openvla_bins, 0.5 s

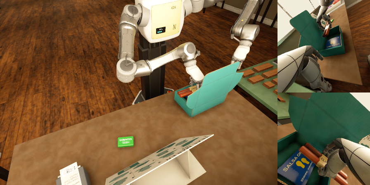R 334 -22 935, 7 71 70, 45 61 -65, 38, tips 14 22 134, 25 77 135, 6 76 135, -12 75 132. L 603 -155 1035, 8 71 70, 56 -61 56, 59, tips 10 0 134, 16 -103 135, 7 -47 80, -11 -44 72. Base. Camera 1595, -8 -71 -70

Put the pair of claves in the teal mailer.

173 123 138 127 130 131 58 127 128 128 128 128 128 128 128 128 128 128 128 128 128 128 128 128 128 144 128 128 128 128 128 128 128 128 128 128 128 128 128 128 128
